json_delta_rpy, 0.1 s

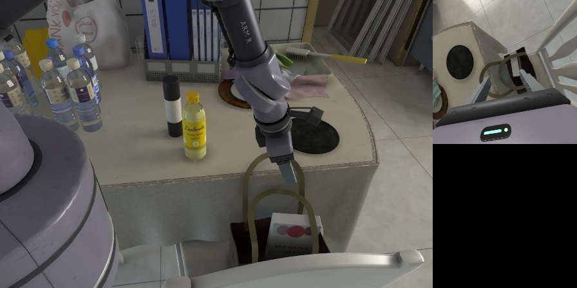R 505 -280 910, 36 -15 -92, -79 -58 -21, 76. Camera -29 -483 1450, 59 46 -66, 61 -79 0

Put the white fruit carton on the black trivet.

{"arm": {"position": {"x": 0.7, "y": -1.1, "z": -7.6}, "rotation": {"roll": -1.3, "pitch": 0.5, "yaw": -0.1}}}
